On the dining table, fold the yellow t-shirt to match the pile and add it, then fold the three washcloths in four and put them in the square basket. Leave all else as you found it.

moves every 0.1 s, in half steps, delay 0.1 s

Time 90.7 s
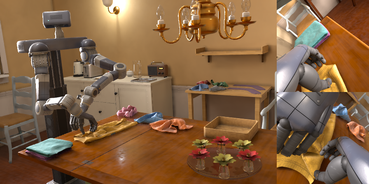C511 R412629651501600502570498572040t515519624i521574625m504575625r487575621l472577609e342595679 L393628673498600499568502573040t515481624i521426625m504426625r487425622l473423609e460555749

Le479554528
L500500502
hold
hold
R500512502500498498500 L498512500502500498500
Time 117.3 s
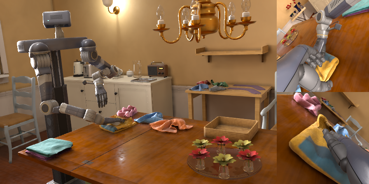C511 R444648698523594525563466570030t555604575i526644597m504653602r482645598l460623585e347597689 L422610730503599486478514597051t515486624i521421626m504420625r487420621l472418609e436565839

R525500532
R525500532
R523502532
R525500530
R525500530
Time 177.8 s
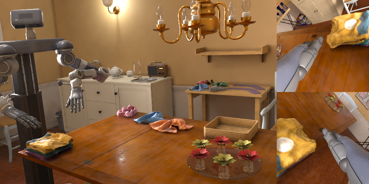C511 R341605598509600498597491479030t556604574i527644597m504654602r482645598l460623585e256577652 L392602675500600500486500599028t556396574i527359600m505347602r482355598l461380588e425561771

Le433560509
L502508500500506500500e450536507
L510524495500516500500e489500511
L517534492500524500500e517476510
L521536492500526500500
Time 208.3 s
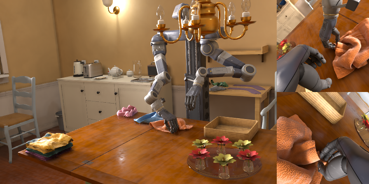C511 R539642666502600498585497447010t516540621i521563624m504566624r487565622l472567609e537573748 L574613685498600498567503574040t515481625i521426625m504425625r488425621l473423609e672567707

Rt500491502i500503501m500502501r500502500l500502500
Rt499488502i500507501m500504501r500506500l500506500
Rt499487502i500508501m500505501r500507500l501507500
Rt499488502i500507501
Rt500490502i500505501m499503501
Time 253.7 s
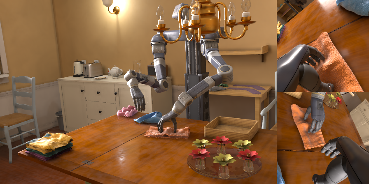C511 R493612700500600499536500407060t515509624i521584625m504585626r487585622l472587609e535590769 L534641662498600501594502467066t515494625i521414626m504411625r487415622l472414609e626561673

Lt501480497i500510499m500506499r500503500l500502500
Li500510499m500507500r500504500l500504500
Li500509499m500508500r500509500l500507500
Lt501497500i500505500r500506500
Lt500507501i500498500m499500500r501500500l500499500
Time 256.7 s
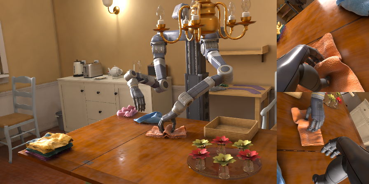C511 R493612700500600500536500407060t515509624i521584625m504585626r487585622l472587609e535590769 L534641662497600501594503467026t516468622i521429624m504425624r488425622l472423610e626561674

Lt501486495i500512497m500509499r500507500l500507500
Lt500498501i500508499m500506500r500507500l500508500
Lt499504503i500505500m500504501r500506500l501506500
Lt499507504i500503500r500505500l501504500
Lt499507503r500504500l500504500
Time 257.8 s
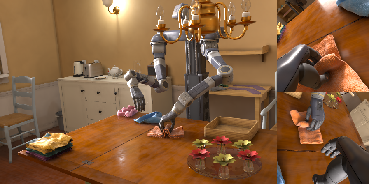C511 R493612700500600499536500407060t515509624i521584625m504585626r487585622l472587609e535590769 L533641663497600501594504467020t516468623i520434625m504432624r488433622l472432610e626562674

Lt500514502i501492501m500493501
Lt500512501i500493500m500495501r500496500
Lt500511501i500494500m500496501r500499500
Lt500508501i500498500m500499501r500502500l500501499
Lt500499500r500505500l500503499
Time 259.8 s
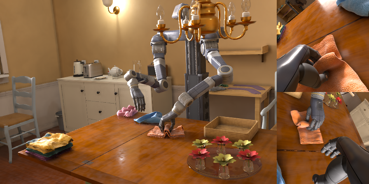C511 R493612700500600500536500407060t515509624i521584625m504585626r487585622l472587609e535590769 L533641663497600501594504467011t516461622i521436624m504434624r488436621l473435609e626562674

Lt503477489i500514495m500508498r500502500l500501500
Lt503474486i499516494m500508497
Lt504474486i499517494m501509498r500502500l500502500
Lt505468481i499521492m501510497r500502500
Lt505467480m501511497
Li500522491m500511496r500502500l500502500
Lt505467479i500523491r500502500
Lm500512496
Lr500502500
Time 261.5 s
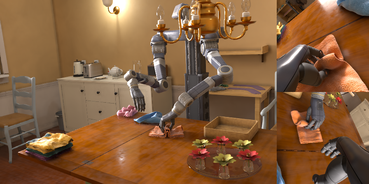C511 R493612700500600500536500407060t515509624i521584625m504585626r487585622l472587609e535590769 L533641662497600501594504467004t519457622i530440624m504437624r487440622l472440609e626562674

hold
Li499524490
hold
Lt506465478
Lt503464477i490521491m501513495l500501500
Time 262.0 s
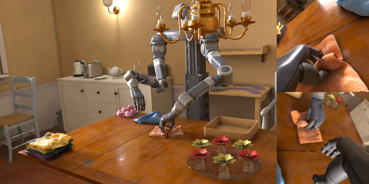C511 R493612700500600500536500407060t515509624i521584625m504585626r487585622l472587609e535590769 L533641662497600501594504467003t519457622i531440624m504437625r487442622l472441609e626562674

hold
L505504506
L502502502i495524490
L502498500
L502492502e497488494
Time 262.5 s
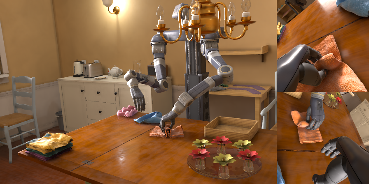C511 R493612700500600500536500407060t515509624i521584625m504585626r487585622l472587609e535590769 L534641663497600502594503467003t515456622i522438625m504438624r487442622l472442609e626562674

L502486502m501513495
L500480502i499525489
L500476502
L500472502
L500468502t505464477
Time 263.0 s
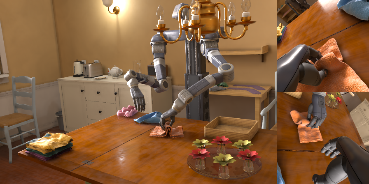C511 R493612700500600500536500407060t515509624i521584625m504585626r487585622l472587609e535590769 L534636662497600501594503467004t517457622i525438625m504438625r487442622l472442609e627558672

L500462502
L502456502e507472487
L500452504r500502500e507468487
L500450504e505472489
L500450502e503474490
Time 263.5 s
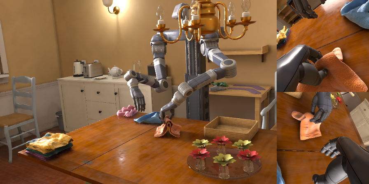C511 R493612700500600500536500407060t515509624i521584625m504585626r487585622l472587609e535590769 L534625663497600501594503467004t517456622i525438625m505437625r487443622l472442609e630552670

L500452502e505474491
L500452502e503474492
L500454502
L500458502
L500462502
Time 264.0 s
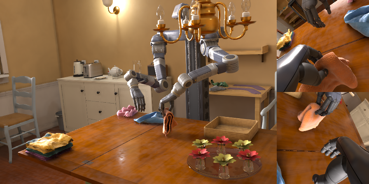C511 R493612700500600500536500407060t515509624i521584625m504585626r487585622l472587609e535590769 L534612662497600501594503467004t517456622i525438625m505437625r487443622l472442609e632544667

L500464504
L500466502
L500472502e502480496
L500482504
hold
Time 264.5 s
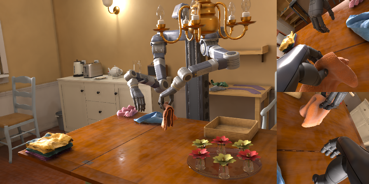C511 R493612700500600500536500407060t515509624i521584625m504585626r487585622l472587609e535590769 L534604662497600501594503467004t517456622i525438625m505437625r487443622l472442609e633539666

hold
hold
hold
L500498502
hold
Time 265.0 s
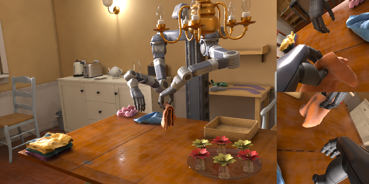C511 R493612700500600500536500407060t515509624i521584625m504585626r487585622l472587609e535590769 L534603663497600501594503467004t517456622i525438625m505437625r487443622l472442609e633539666

hold
hold
hold
hold
hold
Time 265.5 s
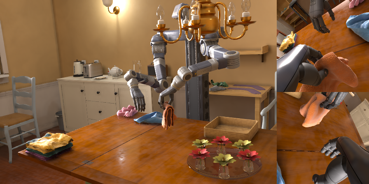C511 R493612700500600500536500407060t515509624i521584625m504585626r487585622l472587609e535590769 L534603663497600501594503467004t517456622i525438625m505437625r487443622l472442609e633539666

hold
hold
hold
hold
hold
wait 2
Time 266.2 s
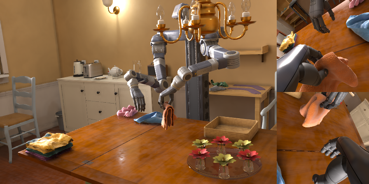C511 R493612700500600500536500407060t515509624i521584625m504585626r487585622l472587609e535590769 L534603663497600501594503467004t517456622i525438625m505437625r487443622l472442609e633539666

hold
L496498496498496504500
L491498489499488506500
L488498485501484508500
L488500483501484510500
L488500479499480512500
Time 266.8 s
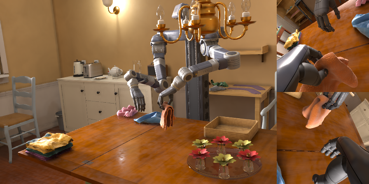C511 R493612700500600500536500407060t515509624i521584625m504585626r487585622l472587609e535590769 L532603660493600501596507474004t517456622i525438625m505437625r487443622l472442609e634540667

L486500477499478512500m500514494
L484500478499478512500
L484500478499476514500e502506502
L484500478499476514500e502504502
L483500476499474514500e500506502
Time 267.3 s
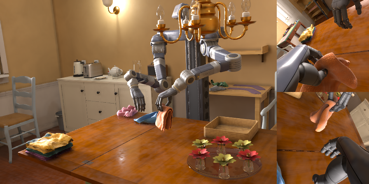C511 R493612700500600500536500407060t515509624i521584625m504585626r487585622l472587609e535590769 L527604653482598499598518494003t516456622i526438625m504437625r487443622l472442609e636543668

L483502474500472516500e498502500
L481504474500472516500
L481502474500472516500
L481502476500472516500e490506499
L482502480497476514500e495546513
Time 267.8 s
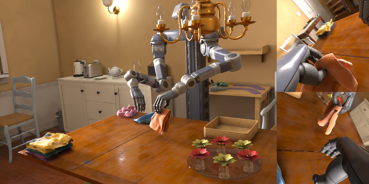C511 R493612700500600500536500407060t515509624i521584625m504585626r487585622l472587609e535590769 L522605645469595492593532519003t515456621i526439625m504437626r487443622l472442609e635542668

L482502484495478513500e499582528
L484502480493476513500
L482504478491476513500
L481508476489474511500
L482508478489474511500
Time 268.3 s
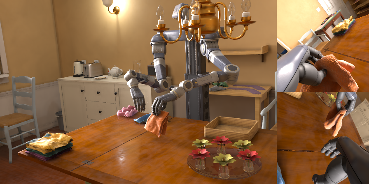C511 R493612700500600500536500407060t515509624i521584625m504585626r487585622l472587609e535590769 L517606638460589481581545537003t514455621i526439625m504436626r487442622l472442609e634564677

L484510478491476513500
L484508480491478513500
L486508481491478511500
L486510483491480509500
L488510485493482509500
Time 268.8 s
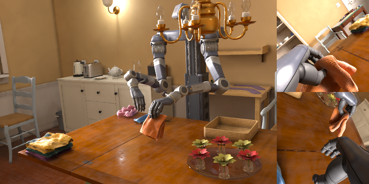C511 R493612700500600500536500407060t515509624i521584625m504585626r487585622l472587609e535590769 L512608631456583465566556550003t513455621i526439625m504436626r487442622l472442609e622585695

L489506487493482509500
L491504487493484509500
L491504489495486509500
L495504494496490504500
hold
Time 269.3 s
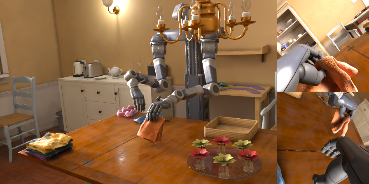C511 R493612700500600500536500407060t515509624i521584625m504585626r487585622l472587609e535590769 L508611626456577454553563557003t513455621i526439625m504435626r487441623l472442609e610592707

L502496500
hold
hold
hold
hold
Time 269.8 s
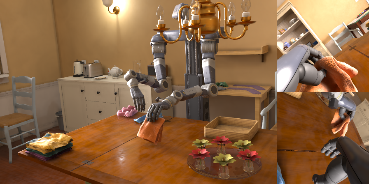C511 R493612700500600500536500407060t515509624i521584625m504585626r487585622l472587609e535590769 L508611626457577453552564557003t513455621i526439625m504435626r487441623l472442609e609592709

L502496500
hold
hold
hold
hold
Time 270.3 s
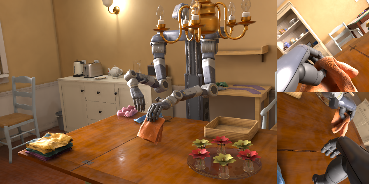C511 R493612700500600500536500407060t515509624i521584625m504585626r487585622l472587609e535590769 L508611626457577452552564557003t513455621i526439625m504435626r487441623l472442609e609592709

hold
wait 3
L502502504
L504508504
L504514504
L505514506
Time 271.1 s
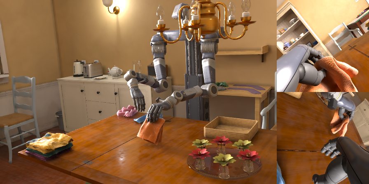C511 R493612700500600500536500407060t515509624i521584625m504585626r487585622l472587609e535590769 L508613626457577452552564557003t513455621i526439625m504435626r487441623l472442609e609592709

L507516507
L507516507
L509516509
L511516511
L511518511
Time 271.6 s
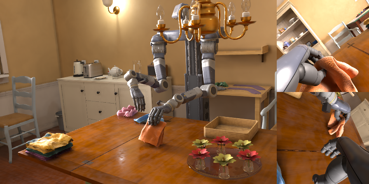C511 R493612700500600500536500407060t515509624i521584625m504585626r487585622l472587609e535590769 L510618628457577452552564557003t513455621i526439625m504435626r487441623l472442609e609594713

L511518511
L514520515
L514518517498500502500
L516518522
L521520524498500502500
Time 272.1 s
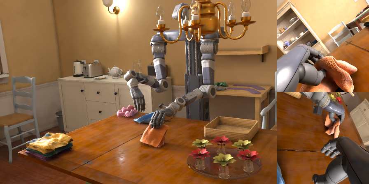C511 R493612700500600500536500407060t515509624i521584625m504585626r487585622l472587609e535590769 L513623631456576452551565556003t513455621i526439625m504435626r487441623l472442609e609596719

L523518524498498502500
L521516526
L521514524498500502500e491504545
L522512522e485502548
L523514524e490500541
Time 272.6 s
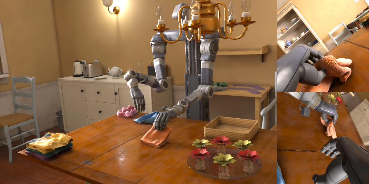C511 R493612700500600500536500407060t515509624i521584625m504585626r487585622l472587609e535590769 L519628638455575451550566556003t513455621i526439625m504435626r487441623l472442609e608598732

L525514524
L525512524498498500500
L525514526
L523514528
L525512526
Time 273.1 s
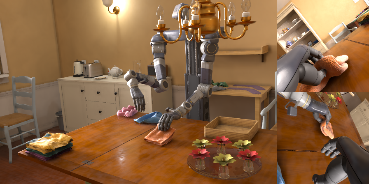C511 R493612700500600500536500407060t515509624i521584625m504585626r487585622l472587609e535590769 L525632644455574450550567555003t513455621i526439625m504435626r487441623l472442609e609598742

L523512526
L521510524
L518508522
L518502518e510500517
L518500518498500502500e493496531
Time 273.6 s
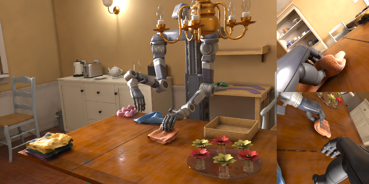C511 R493612700500600500536500407060t515509624i521584625m504585626r487585622l472587609e535590769 L530635650455574450550567555003t513455621i526439625m504435626r487441623l472442609e615598747

L520506522500500502500e480492540
L520510522e478490539
L518508520e481492532
L518504516500500498500e485492528
L513502513e488494519
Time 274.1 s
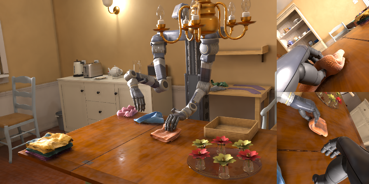C511 R493612700500600500536500407060t515509624i521584625m504585626r487585622l472587609e535590769 L535637655455574450549567555003t513455621i526439625m504435626r487441623l472442609e611596756

L507500507e493496509
hold
hold
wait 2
L502490502e498500502
L502480502e497498506
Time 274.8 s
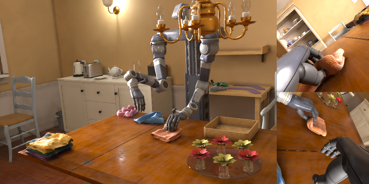C511 R493612700500600500536500407060t515509624i521584625m504585626r487585622l472587609e535590769 L536637656455574450550567555003t513455621i526439625m504435626r487441623l472442609e609595759

L502476502e495496507
L502472502e493496509
L504470502e493496509
L506470501e491496509
L506466501e487494511
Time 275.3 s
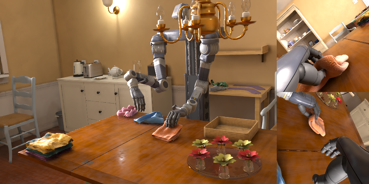C511 R493612700500600500536500407060t515509624i521584625m504585626r487585622l472587609e535590769 L536631656455574450550567555003t513455621i526439625m504435626r487441623l472442609e608594762

L506464499e479492512
L508464499e471488515
L508462501e463486516
L510460501e457482517
R502498502 L512458499e451478515
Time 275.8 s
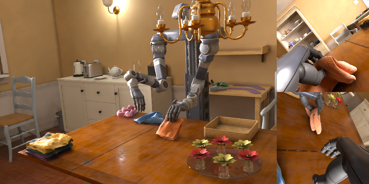C511 R493612700500600500536500407060t515509624i521584625m504585626r487585622l472587609e535590769 L538622656456574450550567555003t513455621i526439625m504435626r487441623l472442609e601591766

R508494503 L520454496500498500500e441472514
R514490503498502500500 L527450493502496500500e447474510
R519486504496502498500 L537448490502496500500
R521484506 L547446489502496500500
R523484506496500498500e514502503 L555448486502494500500
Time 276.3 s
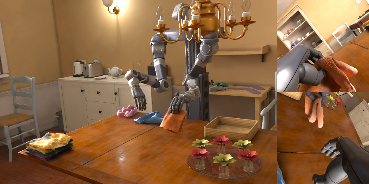C511 R496610700500600498535498406060t515509624i521584625m504585626r487585622l472587609e536590770 L544609654457575450549566557003t512455621i526439625m504435626r487441623l472442609e588585769

R524482503496500498500 L559452484
R525482505496502498500 L562462481500496498500
R527482505494502499500 L562472481502496498500
R529482505494502497500 L562480481500494500500
R529480505496502496500 L564488481500494500500e519520474
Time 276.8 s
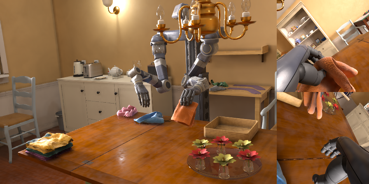C511 R502606701502600494534493406060t515509624i521584625m504585626r487585622l472587609e539592773 L561598650460577450547564560003t512455621i526439625m504435626r487441623l472442609e586586764

R529480507496500498500 L570492481500494500500e525522471
R531482507494500499500 L572492478500494500500e525522469
R531484507494502499500 L574492478500494500500i494523490e529522467
R533484507494502497500 L572494478500494500500e533520468
R533484507494502497500 L568496479500494500500e533518470
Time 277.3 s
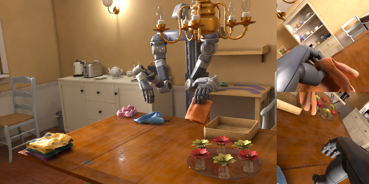C511 R510601703503599488533488406060t515509624i521584625m504585626r487585622l472587609e542594778 L580595644463577448544564563003t512455621i525439625m504435626r487441623l472442609e592592756

R531486507494502499500 L562496479498494500500i497524489e527516469
R531484507494502499500 L556498482498494500500e521514472
R531486507494502497500 L550500483500494500500l500501500e526512475
R529486507494502497500 L545500483m501517493
R529488507494502499500 L541504486500498500500
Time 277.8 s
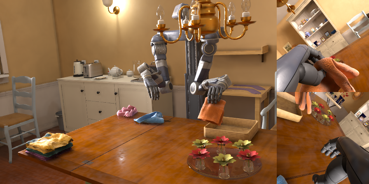C511 R519597704505598482530481407060t515509624i521584625m504585626r487585622l472587609e544596784 L597595638466576445540564565003t512455621i525440625m504435626r487441623l472442609e600596748

R529488507494502499500 L537508488500498500500
R527490505496502498500 L535508488500496500500t509465478
R525492505496502498500 L531510489
R523492506494502499500 L527512489498498500500
R521492506 L523512490
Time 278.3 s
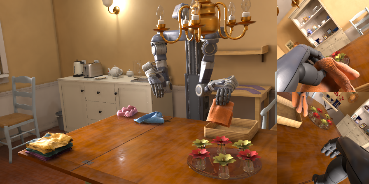C511 R527594705506597477528476407060t515509624i521584625m504585626r487585622l472587609e544597791 L607597634467577445539564566003t512455621i526440625m504435626r487441623l472443609e609598745

R519492506496500498500 L521510492
R517494506496502498500 L517510494500498500500
R515496505496502498500 L514510495
R508498503 L508504497
hold
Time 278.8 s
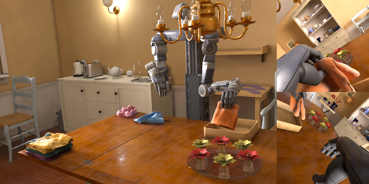C511 R532592705507596473526472408060t515509624i521584625m504585626r487585622l472587609e543598796 L612601631467576444538564566003t512455621i526440625m504435627r487441623l472443609e614599744

hold
hold
hold
R500498504 L500498504
hold
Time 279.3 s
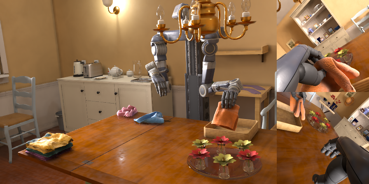C511 R532592705507596473526472408060t515509624i521584625m504585626r487585622l472587609e543598797 L612601631468576444538564566003t512455621i526440625m504435627r487441623l472443609e614599743

R500500504 L498500504
hold
hold
hold
hold
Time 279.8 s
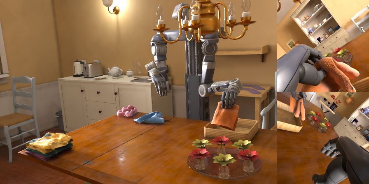C511 R532592706507596473526472408060t515509624i521584625m504585626r487585622l472587609e543598797 L612601631468576444538564566003t512455621i526440625m504435627r487441623l472443609e614599744

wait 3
L505500508
L507502511
L507506513
L508508515
L510508515
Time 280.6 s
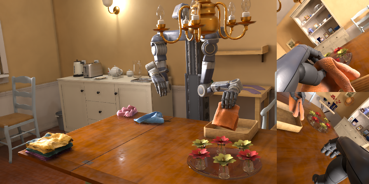C511 R532592706507596473526472408060t515509624i521584625m504585626r487585622l472587609e543598797 L613602633468576444538564566003t512455621i526440625m504435627r487441623l472443609e611598744

L510510515
L509512513
L509514511e479496494
L507514511e477496492
L505516510e481496496
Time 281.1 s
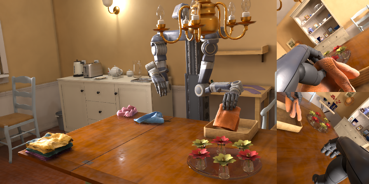C511 R532592706507596473526472408060t515509624i521584625m504585626r487585622l472587609e543598797 L616606636468576444538565566003t512455621i526440625m504435627r487441623l472443609e606598744

L501520506e488498497
L502522504
L503524506
L503526506
L503526506
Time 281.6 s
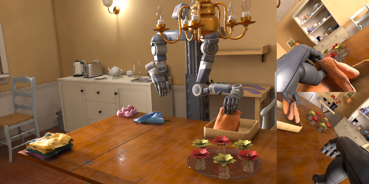C511 R532592706507596473526472408060t515509624i521584625m504585626r487585622l472587609e543598797 L617612637468576444538565566003t512455621i526440625m504435627r487441623l472443609e602597743

L503528506
L505526510502500498500
L507524513
L510524517502500500500
L512524519502500500500e485496490
